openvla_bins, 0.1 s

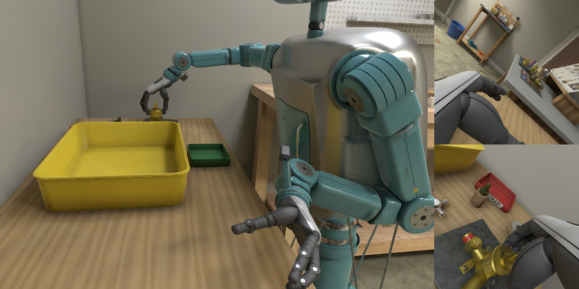R -244 -133 1332, -4 94 33, -98 4 -22, 46, tips 15 16 124, 21 77 126, 4 77 125. L 72 161 500, -79 29 -54, -61 -43 66, 96, tips 15 12 123, 21 -106 124, 4 -106 125. Base. Camera 390, 4 -94 -33

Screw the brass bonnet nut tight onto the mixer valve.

127 128 128 126 159 140 83 128 128 128 128 128 128 128 128 128 128 128 128 128 128 128 255 128 128 128 128 128 128 128 128 128 128 128 128
